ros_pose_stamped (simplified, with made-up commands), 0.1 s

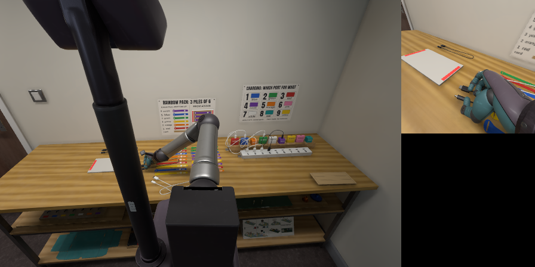R 561 382 28, -8 50 -86, 93 34 11, 7, tips 18 31 106, 18 63 108, 6 43 74, -10 40 66, -21 39 60. Base. Camera -341 -1 823, 85 2 -52, 2 -100 0
pose: {position: {x: 0.5607, y: 0.3815, z: 0.0276}, orientation: {x: -0.542, y: -0.797, z: -0.192, w: 0.181}}
gripper: {position: 0.0072}
thumb: {thumb_x: 0.0176, thumb_y: 0.0308, thumb_z: 0.1061}
index: {index_x: 0.0178, index_y: 0.0626, index_z: 0.1075}
middle: {middle_x: 0.0064, middle_y: 0.0434, middle_z: 0.0743}
ring: {ring_x: -0.0099, ring_y: 0.0403, ring_z: 0.0658}
little: {little_x: -0.0214, little_y: 0.0393, little_z: 0.0596}
base: {forward: 0.0000, left: 0.0000, turn_left: 0.000}

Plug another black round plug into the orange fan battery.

pose: {position: {x: 0.5560, y: 0.3922, z: 0.0017}, orientation: {x: -0.537, y: -0.800, z: -0.201, w: 0.175}}
gripper: {position: 0.0074}
thumb: {thumb_x: 0.0177, thumb_y: 0.0307, thumb_z: 0.1062}
index: {index_x: 0.0174, index_y: 0.0628, index_z: 0.1075}
middle: {middle_x: 0.0063, middle_y: 0.0435, middle_z: 0.0738}
little: {little_x: -0.0212, little_y: 0.0393, little_z: 0.0597}
base: {forward: 0.0000, left: -0.0001, turn_left: 0.000}
